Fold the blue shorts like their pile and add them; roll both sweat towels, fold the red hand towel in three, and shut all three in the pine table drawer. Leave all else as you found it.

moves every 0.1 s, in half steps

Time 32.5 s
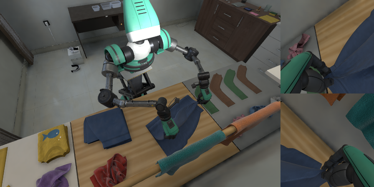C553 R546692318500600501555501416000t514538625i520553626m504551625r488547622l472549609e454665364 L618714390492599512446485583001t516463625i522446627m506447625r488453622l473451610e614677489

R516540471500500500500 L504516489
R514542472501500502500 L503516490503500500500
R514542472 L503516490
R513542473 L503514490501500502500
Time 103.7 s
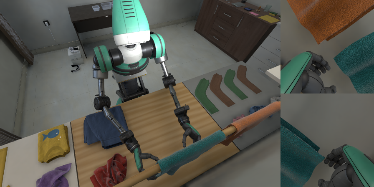C553 R522678272596500471471500404040t515519624i521574625m504575625r487575621l472577609e435697377 L567679295454500411411500546040t515481624i521426625m504425626r487425622l472423609e562702431

L505482476
L504486485
L502494493
hold
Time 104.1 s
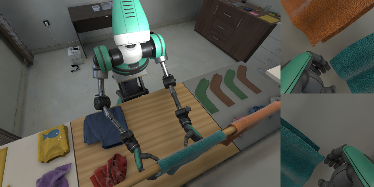C553 R522678272596500471471500404040t515519624i521574625m504575625r487575621l472577609e435697377 L567677292455500411411500545040t515481624i521426625m504425626r487425622l472423609e561699427

hold
L500498500
hold
R500492503 L500494503
R500486503 L499488506
R501478504 L499480506
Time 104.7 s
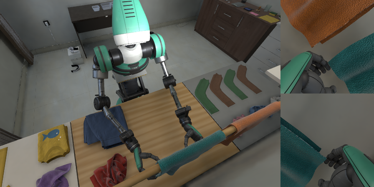C553 R522676272596500471471500404040t515519624i521574625m504575625r487575621l472577609e435697377 L567675292455500411411500545040t515481624i521426625m504425626r487425622l472423609e562699427

R499472506 L498476504
R498470504 L498472504
R498472501 L498470504e516490498
R500470503 L500470503
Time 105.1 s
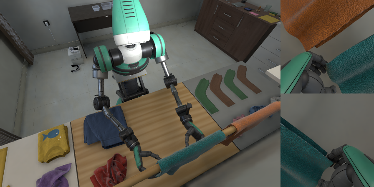C553 R522670273596500471471500404040t515519624i521574625m504575625r487575621l472577609e435696376 L567669293455500411411500545040t515481624i521426625m504425626r487425622l472423609e564697427

R500472503 L500470503
R501472502 L498472501
R500476500 L498474501
R500482500 L500480500
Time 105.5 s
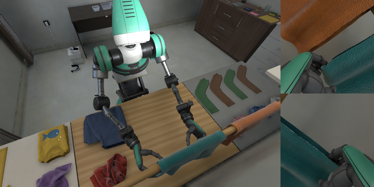C553 R522665273596500471471500404040t515519624i521574625m504575625r487575621l472577609e435695375 L567664293455500411411500545040t515481624i521426625m504425626r487425622l472423609e565695426

R498490501 L500486500
R500494500
hold
hold
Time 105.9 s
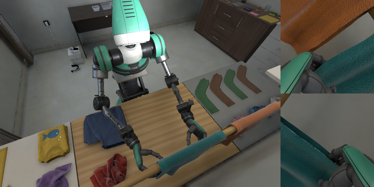C553 R522664273596500471471500404040t515519624i521574625m504575625r487575621l472577609e435694374 L567663293455500411411500545040t515481624i521426625m504425626r487425622l472423609e566695426

hold
Rt500502500i500498500m500497500r500497500l500498500 Lt500497500i500503500m500504500r500503500l500503500
Rt500505500i500496500m500495500r500495500l500496500 Lt500495500i500505500m500506500r500505500l500505500
Ri500496500m500495500l500496500 Lt500495500r500505500l500505500
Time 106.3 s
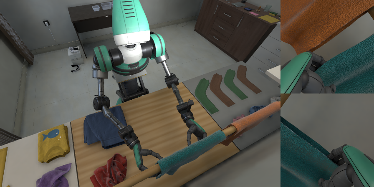C553 R522664273596500471471500404034t515522624i521571625m504571625r487571621l472574609e435694374 L567663293455500411411500545033t515477624i521429625m504430626r487429622l472427609e566695426

Rt500504500i500496500m500495500r500495500l500496500 Lt500496500i500505500m500506500r500505500l500505500
Rt500504500i500496500m500495500r500495500l500495500 Lt500496500i500505500m500506500r500505500l500505500
Rt500504500i500496500m500495500r500495500l500495500 Lt500496500i500505500m500506499r500505500l500505500
Rt500504500i500496500m500495500r500495500l500495500 Lt500496500i500505500m500506499r500505500l500505500
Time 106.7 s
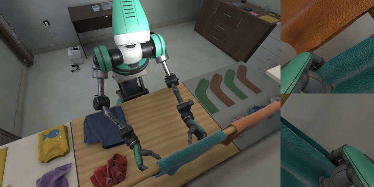C553 R522664273596500471471500404024t515527624i521566625m504565625r487566621l472569609e435694374 L567663293455500411411500545022t515473624i521435625m504437625r487435622l472432609e566695426

Rt500504500i500496500m500495500r500495500l500494500 Lt500496500i500505500m500506500r500505500l500505500
Rt500504500i500496500m500495500r500495500l501494500 Lt500496500i500505500r500505500l500505500
Rt500504500i500496500m500495500r500495500l501494500 Lt500496500i500505500m500505500r500506500l500505500
Rt500504500i500495500m500495500r500495500l500494500 Lt500496500i500505500m500505500r500506500l500505500
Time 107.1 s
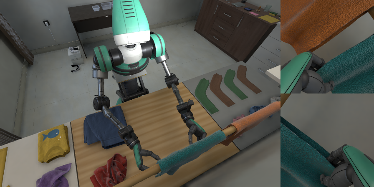C553 R522664273596500471471500404014t515531624i521562625m504559625r487559622l473562610e435694374 L567663293455500411411500545011t515468624i521441626m504443625r487441622l472439609e566695426

Rt500504500i500495500m500495500r500495500l500494500 Lt500496500i500505500m500505500r500506500l500505500
Rt499505500i500495500m500495500r500495500l500494500 Lt500495500i500506500m500505500r500506500l500505500
Rt499505500i500495500m500495500r500495500l500494500 Lt500495500i500506500m500506500r500506500l500505500
Rt500505500i500495500m500495500r500495500l500494500 Lt500495500i500506500m500506500r500506500l500505500
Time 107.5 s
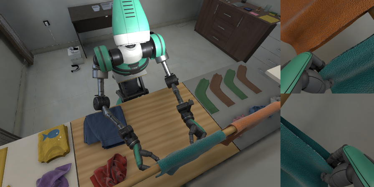C553 R522664273596500471471500404003t515537625i521556625m504553625r487553622l472554610e435694374 L567663293455500411411500545001t515464625i521447626m504449626r487448622l472445609e566695426

Rt500505500i500495500m500495500r500495500l500494500 Lt500495500i500506499m500505500r500506500l500505500
Rt500505500i500495500m500494500r500495500 Lt500493499i500506498l500506500
Rt500507499i500494499r500496500 Lt500495499i499504499
Rt500509499i500493498 Lt501482494i498511496m501506497
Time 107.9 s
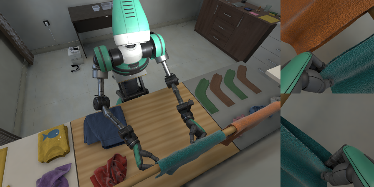C553 R522664273596500471471500404000t515537626i521553626m503550627r487548622l472549610e435694374 L567663293455500411411500545000t515464626i522448626m504451627r487453622l472451609e566695426

Rt501513496m501495497 Lt503470487i497518492m501510494
Rt502526490i498486495m501492496 Lt505462480i497523489m501512493
Rt504538481i497479491m501488493
Rt505540479i498478490m501487493
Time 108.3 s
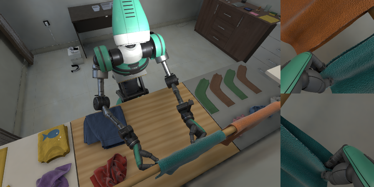C553 R522664273596500471471500404000t515539625i521551626m502549626r487547622l472549610e435694374 L567663293455500411411500545000t516462625i522450626m505451626r487453622l472452609e566695426

hold
hold
Ri498479490
hold
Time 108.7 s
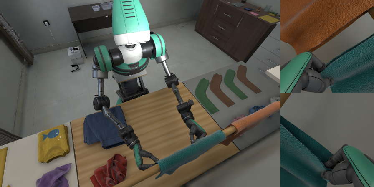C553 R522664273596500471471500404000t516540625i521551626m507549627r487547622l472549610e435694374 L567663293455500411411500545000t516462625i522450626m505451626r487453622l472452609e566695426

hold
hold
hold
hold
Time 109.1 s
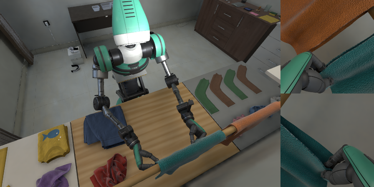C553 R522664273596500471471500404000t516540625i522551626m507550627r487547622l472549610e435694374 L567663293455500411411500545000t516462625i522450626m505451626r487453622l472452609e566695426

hold
hold
hold
R495500516503500500500 L495502516503500500500
R488504534507500502500 L489506533507500502500e519514526
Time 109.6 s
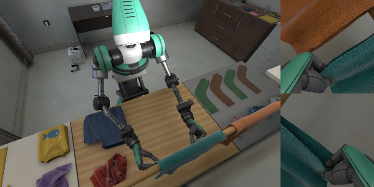C553 R522664274596500471471501404000t516540625i522551626m507550627r487547622l472549610e435695375 L567663294455500411411499545000t516462625i522450626m505451626r487453622l472452609e566695427

R482508553511500504500 L484514552511500504500e527520540
R479510565515500507500e462528526 L481516566514500505500
R477514569516500508500e457526526 L479522573516500505500
R478518571516498508500e460522527 L478522571518502507500
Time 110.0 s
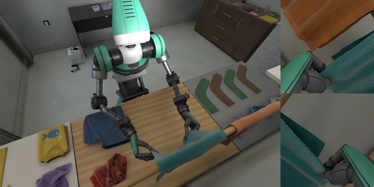C553 R517667287595507471470509405000t516540625i522551626m507550627r487547622l472549610e428701380 L563667307456507411410492544000t516462625i522450626m505451626r487454622l472452609e571701436

R479520570520498507500e465518526 L479524570520502510500
R479522570524500509500 L481526569524500512500
R479526570527500513500 L483528567526500511500
R481530569527498513500 L484528569527502510500
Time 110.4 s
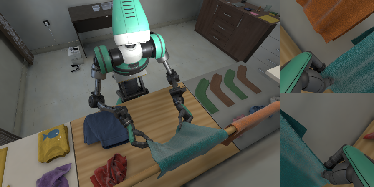C553 R513672301594518473469522408000t516540625i522551626m507549627r487547622l472549610e421705386 L559673322455518413412478541000t516462625i522450626m505451626r487454622l472452609e573704444

R483532567527498513500 L484530569528502511500
R484532566527498513500e475504513 L485532568527500513500e513506531
R484532566528498511500e478502511 L486530565526500511500
R484534566528498511500e481504511 L484532566527502510500
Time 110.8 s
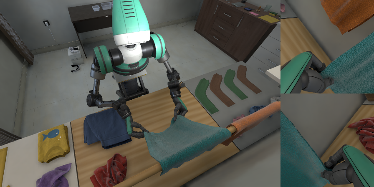C553 R509680316593531478467537413000t516540625i522551626m507549627r487547622l472549610e417706389 L555680336453531417414464536000t516461625i522450626m505451626r487454622l472452609e576706451

R484534566527500513500e484504512 L484532566528502511500
R484532566527500513500 L484534566527500513500
R485532568528498511500 L486534565527500513500
R484534566528498511500 L486534565528500511500e515498527
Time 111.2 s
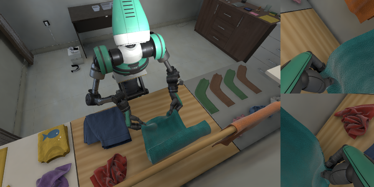C553 R505687330590542485463550422000t517540625i522551626m507549627r487547622l472549610e414707392 L552687351449542425418450528000t516461625i522450626m505451626r487454622l472452609e577708458

R484536566527500513500 L486534565528502511500e519494526
R486536565527500513500 L486536565528502511500e510500527
R485538563528498511500 L486536562527500513500e500506527
R485538563528498511500 L486538562527500513500
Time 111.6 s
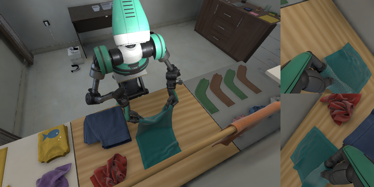C553 R502695344586551494459562433000t517540625i522552626m507549627r487547622l472549610e413709395 L549695365445551434423439517000t516461625i522449626m505451626r487454622l472452609e579708464

R483540562528498511500 L485540561528500511500
R486540562528498514500e486498505 L483540562529500513500
R488540561529500513500e471484491 L485540561529500513500e517492530
R485540561529500513500e461476487 L484540559528502511500e538476534
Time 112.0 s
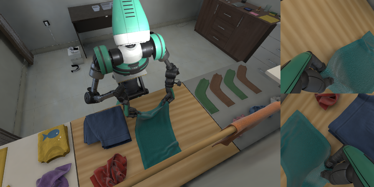C553 R499704358581558506453570446000t517540625i522552626m507549627r487547622l472549610e409709397 L545704379440558445429430503000t517461625i522449626m505451626r487454622l472452609e579708470

R484542559528498511500e459474488 L484542559528502511500e544466537
R484542559528498511500e462472488 L485542561529500513500e540466538
R483542562529500513500e470478493 L485540561529500513500e523478535
R483538562527500513500e481490501 L484538559528502511500e518482534
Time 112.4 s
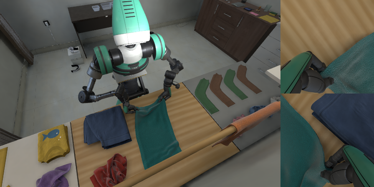C553 R495713371576563518447575461000t517540625i522552626m507549627r487547622l472549610e401703395 L542713392435563458435425488000t517461624i522449626m505451626r487454622l472452609e587702478

R484534556526498511500e484492505 L484534556524502509500e520478530
R486530548523498511500e483488500 L487530549522500509500e515482527
R489522536518500507500e487492499 L490522537516500508500
R492514526511500504500 L493516525512500506500
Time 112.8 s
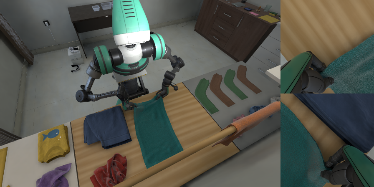C553 R492719382571564528442577473000t517540625i522552626m507549627r487547622l472549610e398702396 L539720403431564468440423477000t517461624i522449626m505451626r487454622l472452609e589699484

R495508514507500502500 L497508512
hold
R500500500
hold
hold
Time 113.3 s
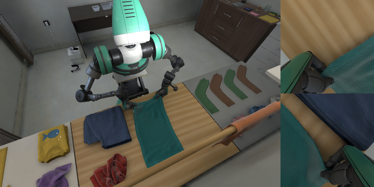C553 R492721384571564530441577475000t517540625i522552626m507549627r487547622l472549610e398702396 L538721404430564469441423475000t517461624i522449626m505451626r487454622l472452609e589699485

Rt503536481i497480490m498488493r500501500l500501500 Lt503467483i497521490m500510494r500498500l500499500
Rt500519491i498493497m497500497r499509501l499507501 Lt500483492i499505498m499498498r499489501l498492501
Rt498491499i499514500m498519501r498527503l498521502 Lt498510500i499485501m498481500r498477502l498476502
Rt498475499i499523499m498527499r499527500l500526500 Lt498525500i499476499m498469501r499472501l501469500
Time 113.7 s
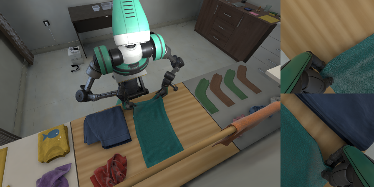C553 R492720384571564530441577475004t516539624i521558626m504559626r486563624l470562611e398702396 L538721404430564469441423475005t516462623i521442627m505441626r486438624l470437611e589699485

Rt499471500i500524499m499525500r501518499l501524499 Lt498529501i499474498m499473500r501481499l502476499
Rt499478500i500518499m500513498r502507498 Lt499520500i500482498r502492498
Rt500492500i500507499m500506499r501506499l501507499 Lt500507500i500493500m500496499r501494498l501496499
Rt500499500i500501500l501503499 Li500499500
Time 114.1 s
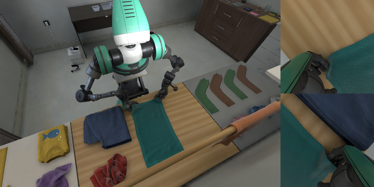C553 R492720384571564530441577475051t515513624i521580625m504578625r487577622l472581610e398702396 L538721404430564469441423475052t515487624i521420625m504420626r487423622l472419610e589699485

Lr500496500
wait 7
R499498498 L501498502
R493492498498500504500e497490490 L508498504502500499500
R489484496498500507500e496478478 L516496505502500496500
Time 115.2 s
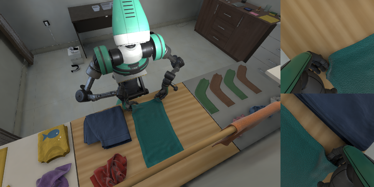C553 R491720383570565530440576475050t515514624i521579626m504579625r487580622l473582609e397701395 L539720405430565470441424474051t515486625i521420625m504420626r487420622l473418609e589699485

R484478492496498511500e493468468 L525492507502500493500e524470505
R481474491494498512500e494464462 L529490509504500492500e534458502
R483472490494500512500e499464461 L526488505504500492500e530462497
R488472491496500511500e506468464 L520486503504500492500e521472492
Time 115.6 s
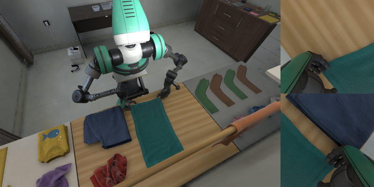C553 R487715381564572527434570472050t515514624i521579626m504579625r487580622l473582609e396694388 L544719406434569471437428473051t515486625i521420625m504420626r487420622l473418609e595692486

R494474492494500509500e511474467 L513482498501500492500e515480484
R497476492493500508500e513480473 L506480495500500490500e513486478
R500476493494500505500e512482476 L504480492500500490500e509490471
R502476489494500505500e513482478 L505476486499500488500e509488468
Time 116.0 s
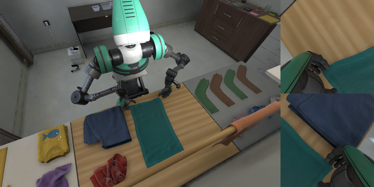C553 R486710380560576524430565469050t515514624i521579626m504579625r487580622l473582609e399689382 L547715405439574471432432472051t515486625i521420625m504420626r487420622l473418609e598689481

R503478488494500505500e515486479 L505474484499500488500e511484464
R505478486494500505500e517486480 L507472482500500490500e513480461
R505478484494500505500e513480478 L507470480500500490500e512478459
R505478484494500505500e511472477 L506466478500500490500e514476458
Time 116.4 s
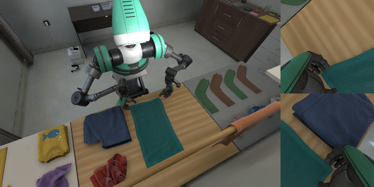C553 R487705376557579520428561466050t515514624i521579626m504579625r487580622l473582609e402686377 L549710401445578471426438472051t515486625i521420625m504420626r487420622l473418609e600685473

R504482485494500502500e507472480 L506468481498500491500e512474462
R503486488494500502500e505478484 L505474484500500493500e509476468
R503488490e506482488 L505480486501500494500e507480475
R505490494498500501500e506486491 L503484488499500496500e505484484
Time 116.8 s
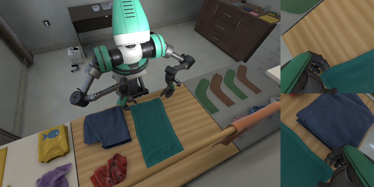C553 R488702373556581517427558464050t515514624i521579626m504579625r487580622l473582609e403681374 L550704398450581471423443472051t515486625i521420625m504420626r487420622l473418609e602680466

R503498498498500501500
L500496500
hold
hold
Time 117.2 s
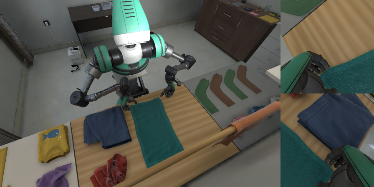C553 R488702373555582516427557463050t515514624i521579626m504579625r487580622l473582609e404680373 L550703397451582471423443472051t515486625i521420625m504420626r487420622l473418609e602679465

R500498500498494501500 L497500500499508498500
R499498498494486502500e494484495 L495500496496516495500e505488496
R502498496491476502500e490470490 L492498493496524491500e508476494
R504500495490470503500e490464490 L492498489494532489500e508472491
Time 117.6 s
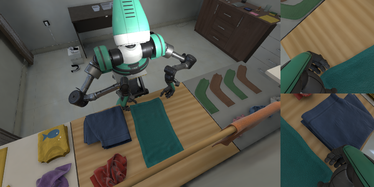C553 R488702373553583518430555454050t515514624i521579626m504579625r487580622l473582609e403677372 L549703396451583474418446481051t515486625i521420625m504420626r487420622l473418609e603676464

R504500492488468504500e491464492 L492498486494534489500e507474490
R504498489488466504500e491466492 L494498485494534489500e504484489
R506498488488466504500e494468492 L495498484493536488500
R507500485488466504500e495478494 L495498479493536488500
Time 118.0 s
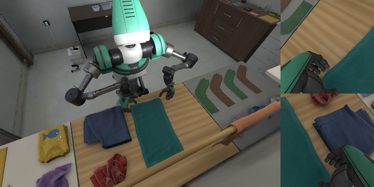C553 R489702371545586523442548434050t515514624i521579626m504579625r487580622l473582609e401670370 L548703393452586484412452506051t515486625i521420625m504420626r487420622l473418609e604673462

R507498482488468504500 L496498478493534488500
R509498481488468504500 L495498476493534488500
R510498480487466502500 L497498475493534490500
R511500477487466502500 L497498472493534490500
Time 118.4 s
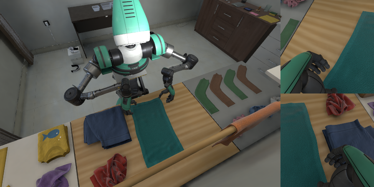C553 R491702367537589525459540418050t515514624i521579626m504579625r487580622l473582609e401668369 L547703389456590492413461530051t515486625i521420625m504420626r487420622l473418609e604673459

R511500477486468505500 L499498471493536488500
R512500476486468505500 L499498468493536488500
R514498472488468504500 L501498467493534488500
R513498471487466502500 L501498464493534488500
